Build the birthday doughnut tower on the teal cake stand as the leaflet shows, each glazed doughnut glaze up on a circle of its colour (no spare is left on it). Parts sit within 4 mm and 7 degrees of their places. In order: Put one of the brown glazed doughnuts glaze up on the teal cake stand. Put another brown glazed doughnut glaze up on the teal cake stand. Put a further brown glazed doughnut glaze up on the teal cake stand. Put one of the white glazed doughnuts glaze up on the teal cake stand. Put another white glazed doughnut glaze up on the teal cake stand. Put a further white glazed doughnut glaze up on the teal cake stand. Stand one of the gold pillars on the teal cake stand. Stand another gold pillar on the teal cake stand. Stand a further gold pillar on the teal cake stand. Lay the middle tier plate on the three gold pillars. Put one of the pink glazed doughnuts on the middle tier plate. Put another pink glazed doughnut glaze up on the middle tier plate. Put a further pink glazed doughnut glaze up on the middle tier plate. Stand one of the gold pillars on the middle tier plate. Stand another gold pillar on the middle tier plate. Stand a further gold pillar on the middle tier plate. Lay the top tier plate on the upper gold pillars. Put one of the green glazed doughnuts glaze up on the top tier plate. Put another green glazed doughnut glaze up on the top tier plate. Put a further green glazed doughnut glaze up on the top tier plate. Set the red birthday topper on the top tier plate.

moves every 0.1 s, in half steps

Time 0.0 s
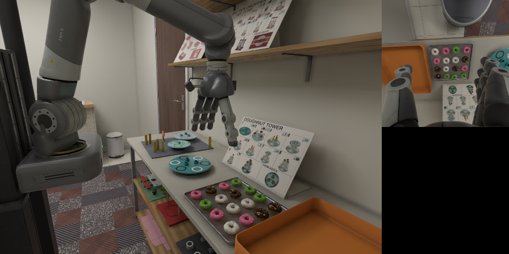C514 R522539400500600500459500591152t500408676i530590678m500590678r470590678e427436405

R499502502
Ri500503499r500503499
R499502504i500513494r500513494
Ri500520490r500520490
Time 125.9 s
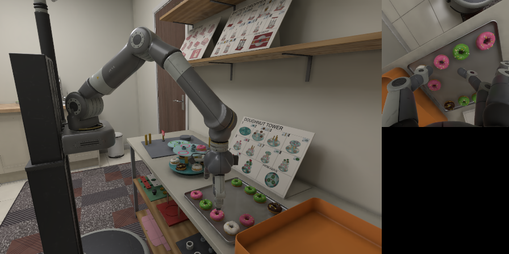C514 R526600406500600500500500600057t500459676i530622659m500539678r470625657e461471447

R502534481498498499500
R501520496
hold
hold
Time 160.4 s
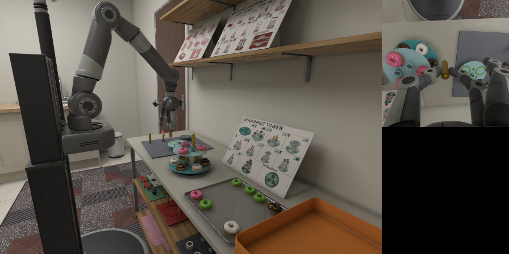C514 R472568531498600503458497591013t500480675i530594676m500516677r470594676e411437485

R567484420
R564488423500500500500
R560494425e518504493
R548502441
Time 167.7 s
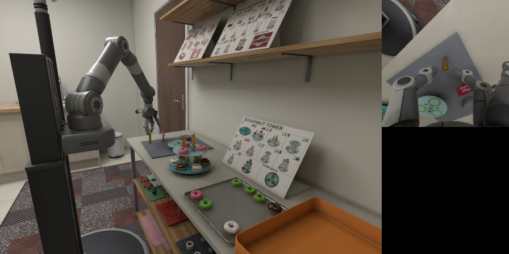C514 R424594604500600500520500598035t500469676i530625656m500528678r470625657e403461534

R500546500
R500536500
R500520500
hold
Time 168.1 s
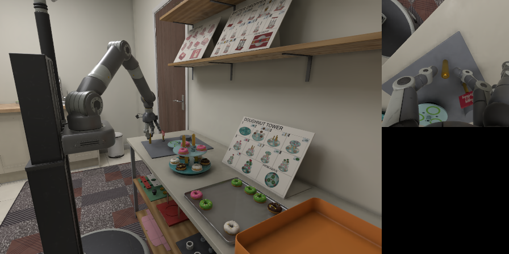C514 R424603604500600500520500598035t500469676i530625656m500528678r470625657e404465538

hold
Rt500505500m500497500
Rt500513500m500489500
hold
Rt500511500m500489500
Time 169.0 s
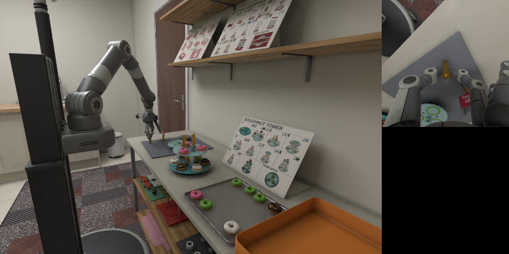C514 R424603604500600500520500598013t500481676i530622660m500518677r470620661e404465537

Rt500509497i500492506m500486495r500492506
Ri500492506r500492506
R500498500i500492506r500492505
R500484500i500492505r500492505
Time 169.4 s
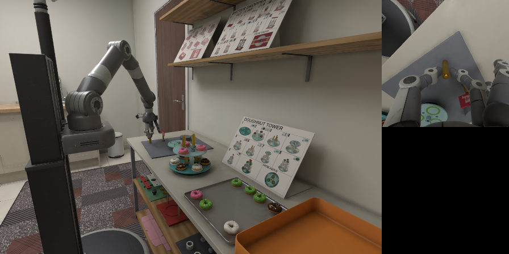C514 R424603604500600500520500598013t500482676i530613666m500518677r470612667e404465537

R502466497i500492505r500492505
R509442489500502500500i500492505r500492505
R517422478500504500500i500492505r500492505e488452453
R529420459500506500500i500492504r500493504
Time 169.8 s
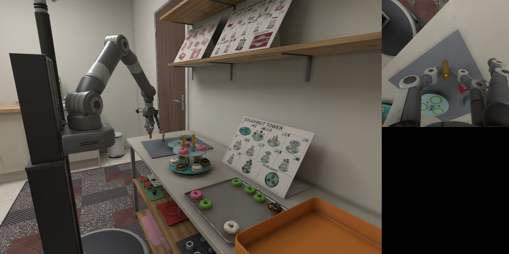C514 R426590602500600501521499598013t500482676i530603673m500518677r470601673e402458531

R541426443499508502500
R554438430499510502500
R557446426500512500500i500497501
R557452423500510500500
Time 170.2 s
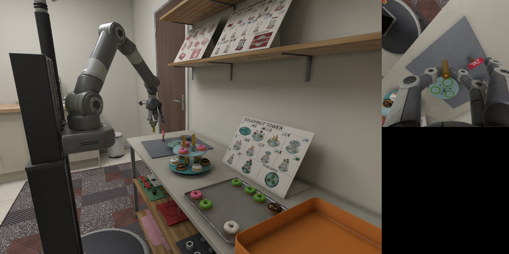C514 R437575588500600502528498596013t500482676i530596676m500518677r470597676e403447516

R558456421498510499500
R562462419497512500500
R562466419499512502500
R564468418500512500500
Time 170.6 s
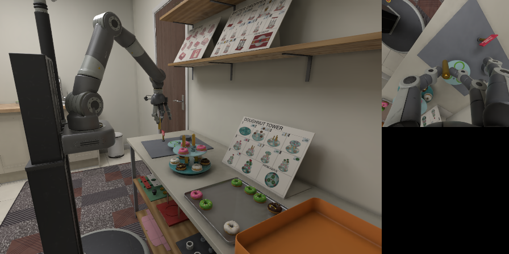C514 R450566570500600502536498593013t500482676i530595676m500518677r470597676e404441502

R564470418498510499500
R562474416498510499500
R564476418500512500500
R565478416500512500500
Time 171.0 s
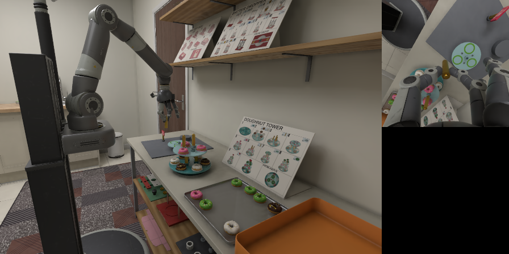C514 R464559552501600503544497590013t500482676i530595676m500518677r470597676e404437492

R565480416498512499500
R565482416498510499500
R563486415500510500500
R566488414500512500500
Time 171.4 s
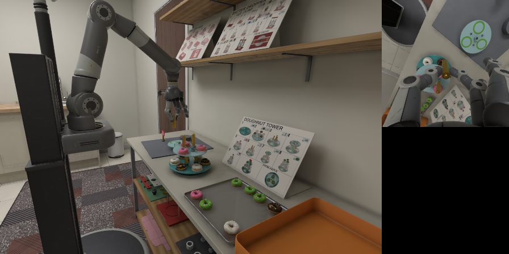C514 R477555535501600503550497587013t500482676i530595676m500518677r470597676e406436486

R565490416500512500500
R566494414498512499500
R564498413498510499500
R566504414500510500500e526508502
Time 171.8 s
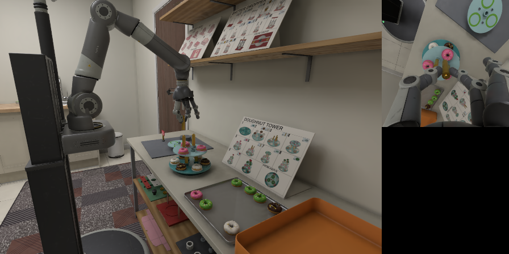C514 R493553514501600503558496581013t500482676i530595676m500518677r470597676e410437484

R564514418501510498500
R551528433
R536540450498502499500
R520554475498502499500
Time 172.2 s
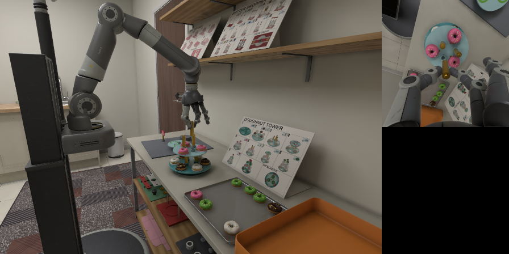C514 R504558498501600504562496578013t500482676i530595676m500518677r470597676e419440485

R506562495
R499554502
R498540499
R498522499
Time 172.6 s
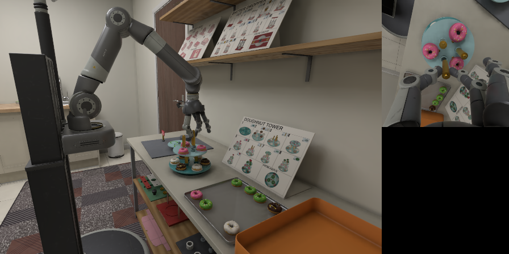C514 R505569497502600504562496578013t500482676i530595676m500518677r470597676e425443488

R500508500
hold
hold
R498508499
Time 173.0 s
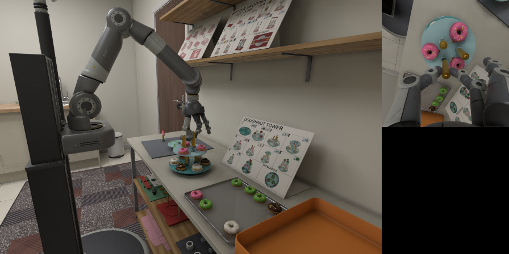C514 R505570497502600504562496578013t500482676i530595676m500518677r470597676e425443488

R498516499
R497518500
R498516499
R498516499
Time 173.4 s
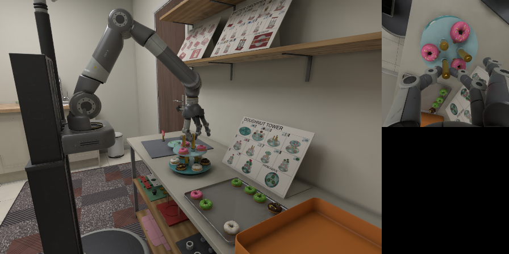C514 R505573497502600504562496578013t500482676i530595676m500518677r470597676e426444489

R500514500
R500510503
hold
hold
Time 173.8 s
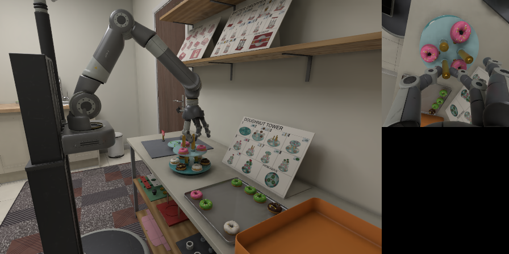C514 R505575497502600504562496578013t500482676i530595676m500518677r470597676e427444489

hold
R500506500
R500512500
R500516500
R500514500
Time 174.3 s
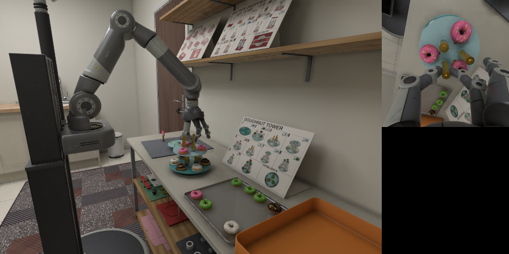C514 R505577497502600504562496578013t500482676i530595676m500518678r470597676e428445490

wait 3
Rt500504499m500493498
Rt500500499m500499500
Rt500498500m500501500
Rt500497500m500503500
